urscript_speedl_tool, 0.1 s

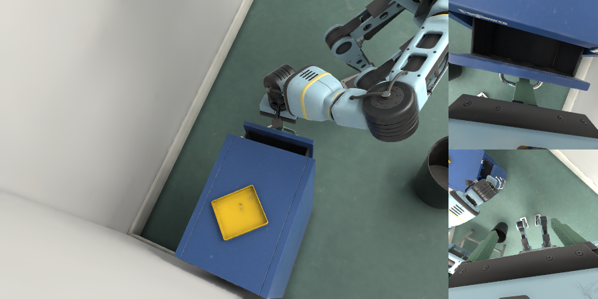R 20 553 706, 0 100 0, -37 0 93, 110. L -37 984 491, -9 98 -19, -92 -1 40, 0. Camera 1562, -20 90 40, 98 22 0

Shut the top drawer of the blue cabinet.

speedl(in_tool([0.000, 0.000, 0.000, 0.00, 0.00, 0.00]), a=5) # right
rq_move(0) # right
speedl(in_tool([0.113, 0.000, 0.028, 0.04, 0.00, -0.02]), a=5) # left
rq_move(254) # left
